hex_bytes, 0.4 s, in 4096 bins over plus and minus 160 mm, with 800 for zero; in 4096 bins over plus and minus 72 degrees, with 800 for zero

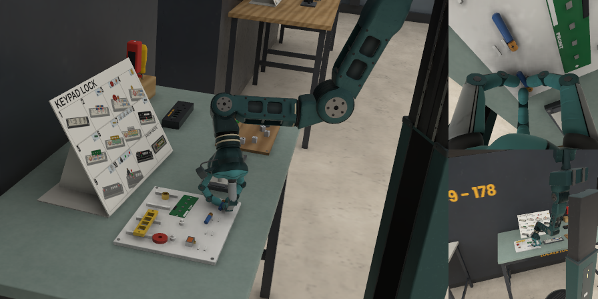R 64 731 1315, 0 100 0, -29 0 96, 15, tips 0 -16 137, 13 8 137, -14 8 137. Base. Camera 744, 4 40 91, 100 -9 0

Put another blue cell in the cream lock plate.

800800800800800800FFF8008437E57B17DE7D185A7D77D1800800800
